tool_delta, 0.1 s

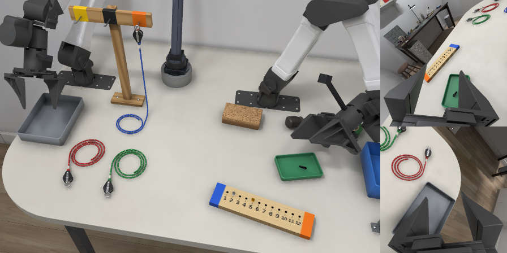R -394 646 667, -10 77 -63, -73 -49 -48, 75. L 272 648 558, -77 31 -56, -27 64 72, 75. Camera 767, 0 74 67, 100 0 0

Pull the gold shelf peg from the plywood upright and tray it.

L499499514491498500500
